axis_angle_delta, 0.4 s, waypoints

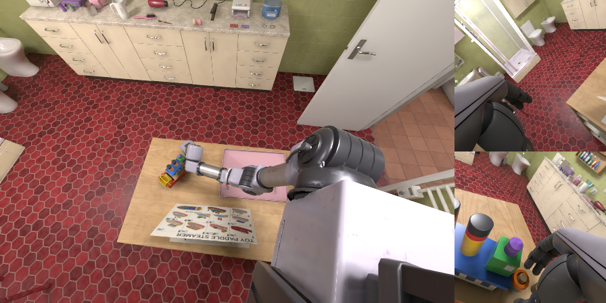R 535 -339 89, 0 -1 -100, 87 -50 0, 43, tips 15 18 124, 23 75 125, 5 75 125, -11 40 63, -27 38 57. L 242 294 698, 0 0 -100, -100 0 0, 96, tips 15 12 123, 26 -105 124, 5 -106 125, -16 -106 122, -40 -102 103. Base. Head -69 65. Camera 182 -56 980, 15 -39 -91, -94 -35 0

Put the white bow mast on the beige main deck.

right position: -12.7 4.0 3.2; rotation: 0.01 0.00 1.00 27.4; gripper: 4.2; thumb: 0.0 0.0 0.0; index: 0.0 0.1 0.0; middle: 0.0 0.0 0.0; ring: 0.0 0.0 0.2; little: 0.0 0.0 0.1
left position: -0.1 0.0 0.0
base: 0.0 0.0 0.0
head: 0.1 0.0
